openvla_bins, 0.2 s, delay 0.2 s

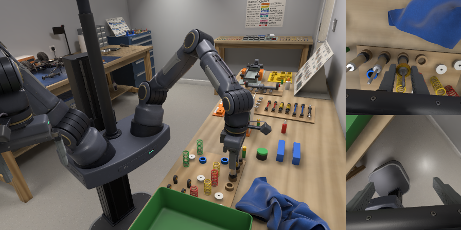R -321 125 542, 8 89 46, -91 25 -32, 110. L 205 160 772, 7 89 45, -45 43 -78, 28. Base. Camera 589, -7 -89 -45

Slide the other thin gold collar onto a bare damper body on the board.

128 128 128 128 128 128 255 129 136 132 128 128 128 51 128 128 128
